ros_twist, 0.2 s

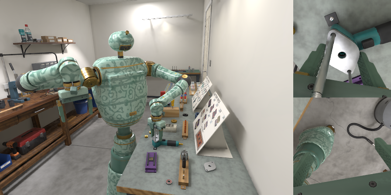R 328 -413 325, 0 0 -100, 0 -100 0, 110. L 354 29 50, 0 -2 -100, 100 7 0, 57. Base. Camera 1080 -610 613, -75 59 -29, 63 78 -4

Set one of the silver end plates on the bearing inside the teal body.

right_twist: {linear: {x: 0.000, y: 0.000, z: 0.000}, angular: {x: 0.00, y: 0.00, z: 0.00}}
right_gripper: {position: 0.110}
left_twist: {linear: {x: 0.000, y: 0.000, z: -0.013}, angular: {x: 0.00, y: 0.00, z: 0.00}}
left_gripper: {position: 0.047}
cmd_vel: {linear: {x: 0.000, y: 0.000}, angular: {z: 0.00}}
